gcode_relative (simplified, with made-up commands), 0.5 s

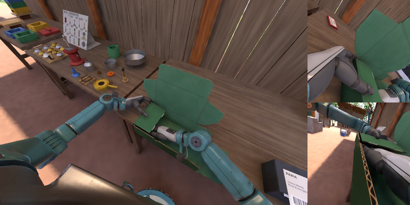R 365 98 763, -29 42 -86, 53 82 22, 29, tips 55 104 75, 27 144 97, 5 153 102. L 487 158 855, -23 -97 -11, -96 20 21, 67, tips 17 8 123, 15 -104 124, 6 -44 74. Base. Head 20 50. Camera 150 26 1333, 61 22 -76, 34 -94 0

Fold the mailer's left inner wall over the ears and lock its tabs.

T1 G91 G1 X0.3 Y1.3 Z-0.4 A0.0 B0.0 C0.0 S30.0
T1 M100 (middle) -0.5 1.1 -1.0
T2 G91 G1 X-2.4 Y-6.6 Z2.3 A-0.4 B0.4 C0.3 S62.5
T2 M100 (thumb) -3.1 -3.0 0.6
